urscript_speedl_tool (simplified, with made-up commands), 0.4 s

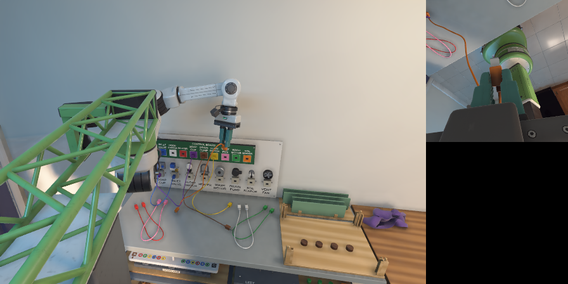R 48 449 968, -10 98 -18, 87 0 -49, 15. Base. Camera 930, 0 42 91, 100 0 0

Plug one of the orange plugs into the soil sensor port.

speedl(in_tool([0.007, -0.053, -0.024, -0.05, 0.21, 0.13]), a=5)
rq_move(255)
set_base([0.000, 0.000, 0.000])
